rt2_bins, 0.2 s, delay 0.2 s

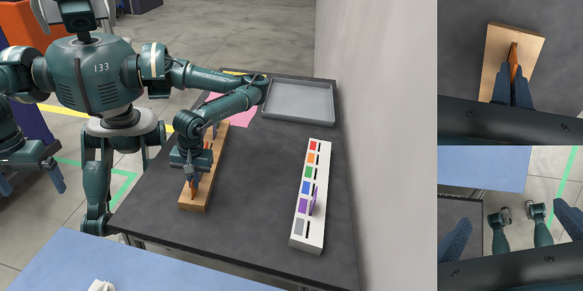R 475 -30 201, 0 0 -100, 0 -100 0, 110. L 363 323 76, 0 0 -100, -26 -97 0, 3. Base. Camera 918 364 654, -78 5 -62, 6 100 0

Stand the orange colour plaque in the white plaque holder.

0 128 128 128 128 128 128 0 128 129 153 128 128 128 255 128 128 128
